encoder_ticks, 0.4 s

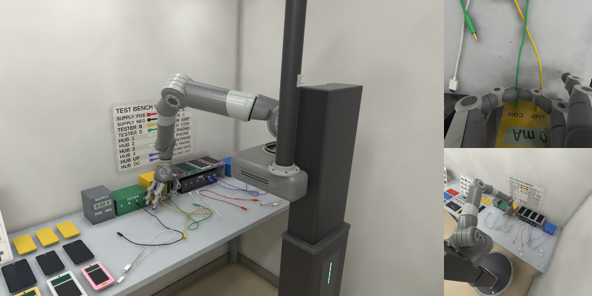R joints -38 73 -39 86 -106 -50 73, 643 114 34, 0 0 -100, -5 100 0, 0, tips 0 -13 159, 30 95 176, 0 7 161, -30 95 176. Torso joints 877. Base. Camera -559 854 721, 71 -64 -30, -67 -74 1
1618,2883,1609,3028,842,1474,2877,0,0,-13,159,30,95,176,0,7,161,-30,95,176,877,0,0,2048

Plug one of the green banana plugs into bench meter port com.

1617,2865,1622,3060,869,1542,2759,0,0,-3,152,30,95,176,0,-8,151,-30,95,176,877,0,0,2048
